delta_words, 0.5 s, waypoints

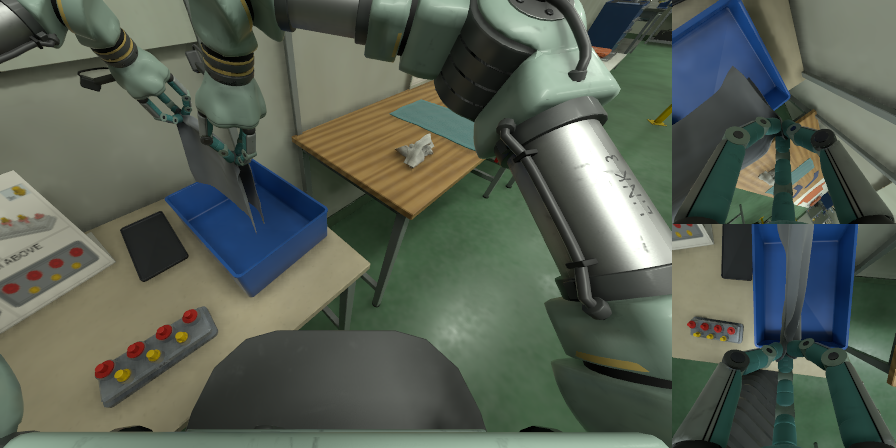R -182 240 380, -29 94 18, 92 22 32, 3, tips 0 -9 146, 12 5 146, -4 5 148. L -370 240 565, 0 87 50, -74 -34 58, 2, tips 0 4 147, 9 -7 147, -9 -7 147. Base. Head 0 48. Camera 604, 0 75 66, 100 0 0

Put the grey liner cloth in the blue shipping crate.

R left 50 down 80 near 21 tipaway 1 cw 6 tipleft 9 close 3t500513493i484492491m516488488 L left 57 down 80 near 28 tipnear 7 cw 1 tipleft 4 open 4t500484491i481512487m518512487 B500500500
